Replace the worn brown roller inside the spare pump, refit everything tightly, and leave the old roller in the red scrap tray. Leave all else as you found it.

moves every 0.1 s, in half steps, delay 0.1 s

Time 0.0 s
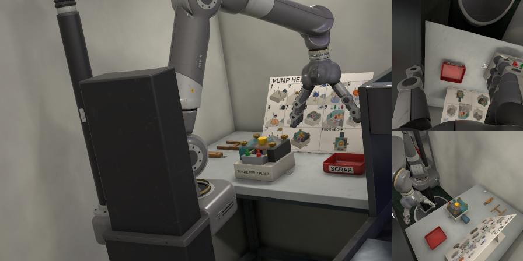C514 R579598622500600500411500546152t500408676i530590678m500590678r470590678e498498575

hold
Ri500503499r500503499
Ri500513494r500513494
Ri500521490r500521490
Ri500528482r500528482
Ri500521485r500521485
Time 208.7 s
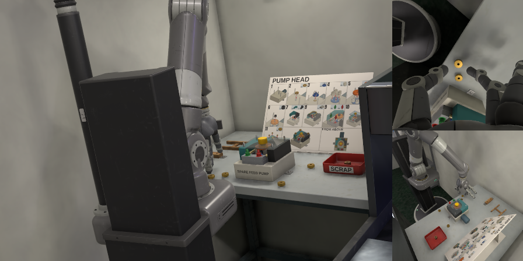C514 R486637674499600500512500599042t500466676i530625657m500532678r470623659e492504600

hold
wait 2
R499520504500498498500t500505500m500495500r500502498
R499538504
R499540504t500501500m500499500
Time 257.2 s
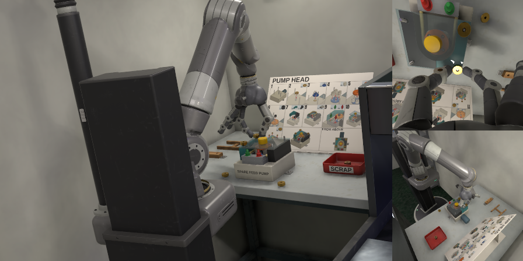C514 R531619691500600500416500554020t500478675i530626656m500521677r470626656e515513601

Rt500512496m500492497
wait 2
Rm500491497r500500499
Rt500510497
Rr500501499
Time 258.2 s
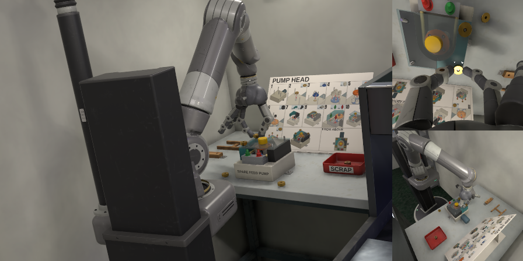C514 R532619691500600500424500565018t500480675i530626656m500522677r470627655e514513601

R498500501500600500500
R498500501500602500500e484496506
R498500501500604500500
R500500502500604500500
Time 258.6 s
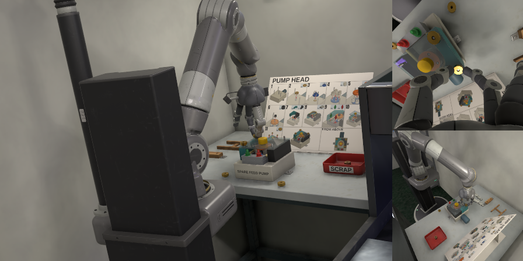C514 R531619690500600499493501600018t500480675i530626656m500522677r470627655e509511603

R499500504500602500500
R500500502500602500500
R501500502500602498500
R501500502500602498500
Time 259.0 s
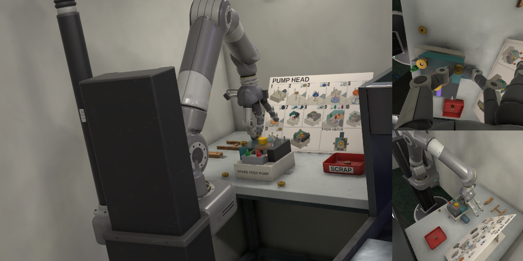C514 R531619690500600499567501575018t500480676i530626656m500521677r470627655e504510605

R501500502500602498500
R502500500500604500500
R504500501500602500500e486498505
R504500501500602498500
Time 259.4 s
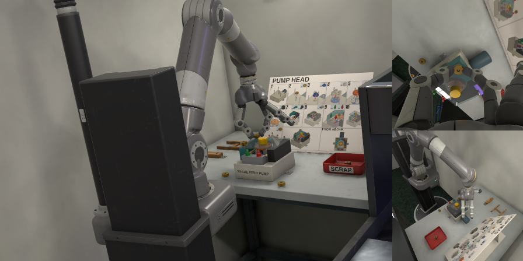C514 R531619691499600499600501504018t500480676i530626656m500521677r470627655e500510607

R504500501500602498500
R502500500500602500500
R502500499500602500500
R502500499500602498500
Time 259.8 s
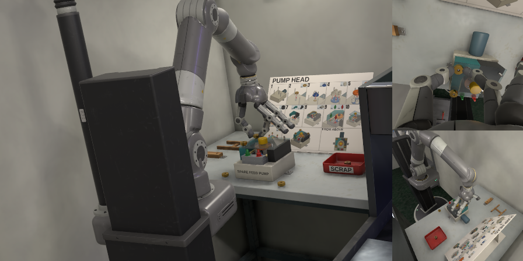C514 R531619691499600500573501432018t500480676i530626656m500522677r470627655e496509608

R502500499499602498500
R503500497498602500500e488500507
R503500497500602500500
R503500497500604500500
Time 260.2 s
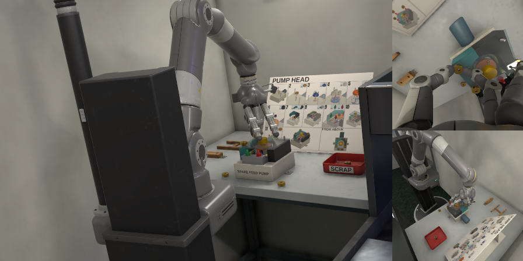C514 R531619691500600500503500400018t500480676i530626656m500522677r470627655e492509610

R501500496498598500500
R503500497498562500500
R505502495500522500500
hold
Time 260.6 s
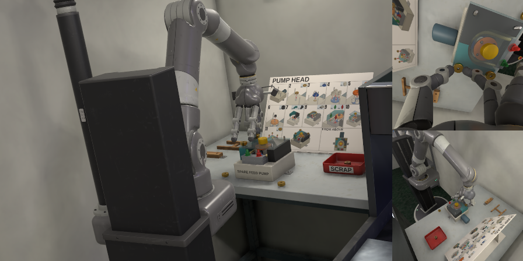C514 R531619692499600501456500410018t500480676i530626656m500521677r470627655e489509611

hold
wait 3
R506502493499500498500t500505498m500495498
Rt500501500m500499500
Rt500499500m500501500
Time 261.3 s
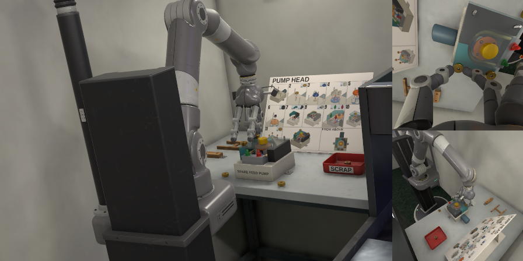C514 R531619691500600501456501410018t500480676i530626656m500521677r470627655e489509611

R505498495498498500500t500498500m500503500
R503476497498490500500t500497500m500504500
R499450498500478500500t500493499m500505500
R497426497500452500500i500499501m500503501r500499501
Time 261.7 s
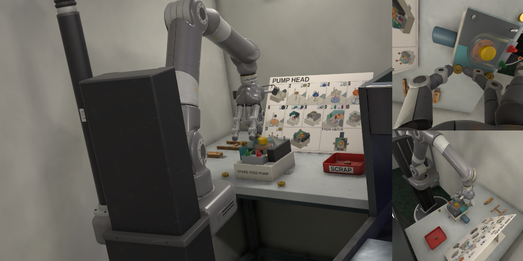C514 R532615691500600500460500408024t500477676i530626656m500524677r470627655e488508609

R495412497500426502500t500495500
R491406496500414502500
R481406491500410500500r500499501
R469412484500408500500
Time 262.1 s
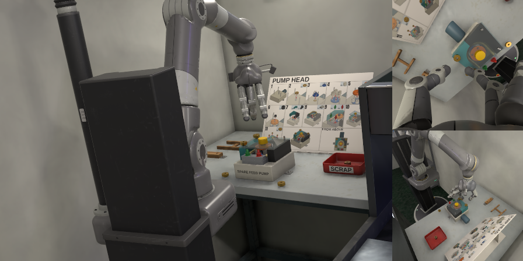C514 R530595690500600500516500401032t500471676i530625656m500527678r470626656e488504602

R444428474498402500500
R426454464498398500500
R414498457500394502500
R415544459500392502500
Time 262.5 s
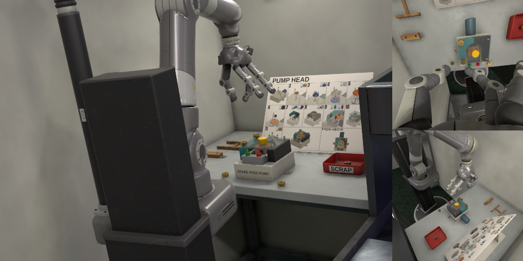C514 R516582683501600501581500441033t500471676i530625656m500527678r470625656e482498589

R432580467498394501500
R450598476498394500500
R465608483500392502500
R477612486500394502500
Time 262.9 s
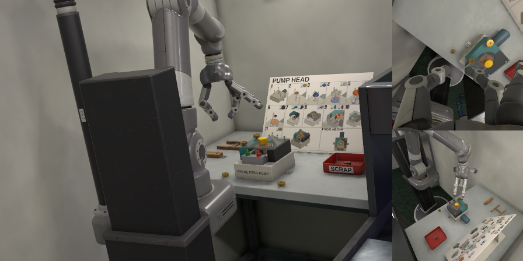C514 R502601676501600500598499521033t500471676i530625656m500527678r470625657e481497587

R485610492500398500500
R491602496502406500500
R495590497501418502500
R499576498502430500500e531518532
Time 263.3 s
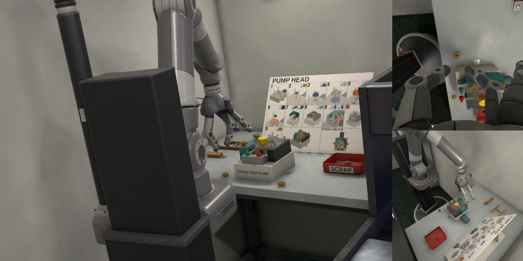C514 R499624674500600500556500583033t500471676i530625656m500527678r470625657e485501595

R500560500502444500500
R500544498500458500500
R500522500500478500500
hold
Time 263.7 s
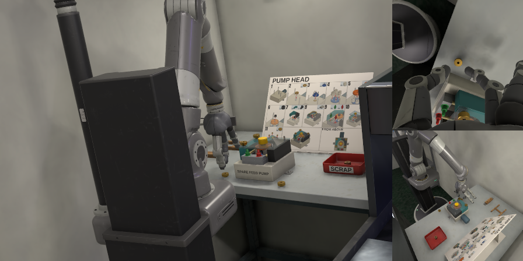C514 R499637674500600499519501598033t500471676i530625656m500527678r470625657e490504600

hold
hold
hold
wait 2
R500520502
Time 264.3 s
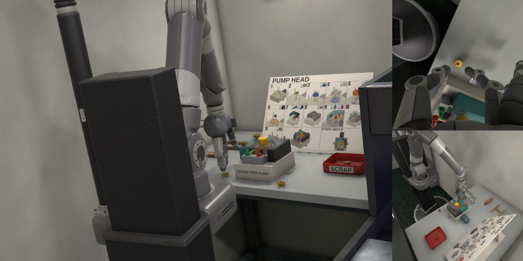C514 R499637674500600500519500598033t500471676i530625656m500527678r470625657e490503600

R498540501
R498542501
R500530500
R500514498
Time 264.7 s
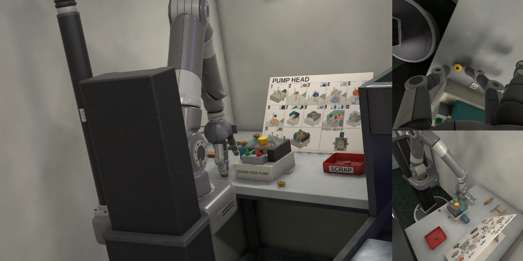C514 R498644675500600499519501598033t500471676i530625656m500527678r470625657e492506605

hold
hold
R500502500
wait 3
Rt500505500m500495500
hold
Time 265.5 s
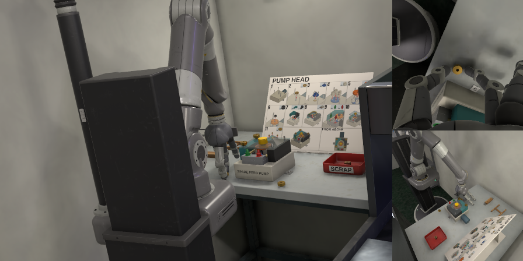C514 R498645675500600500519500598032t500471676i530625656m500526678r470625657e492506605

Rt500505500
Rt500505500m500495500
Rt500505500m500495500
Rt500505500m500499500
Rt500503499i500499501m500496499r500499501
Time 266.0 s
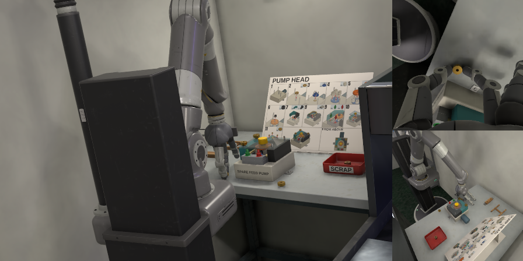C514 R498645675500600500519500598022t500476676i530625656m500522679r470625657e492506605

Rt500506497i500494505m500491496r500495505
Rt500509496i500493506m500485494r500493506
Ri500493506m500485494r500493506
R500488500t500509497i500492506r500492506
R502466500i500492506m500486495r500492506
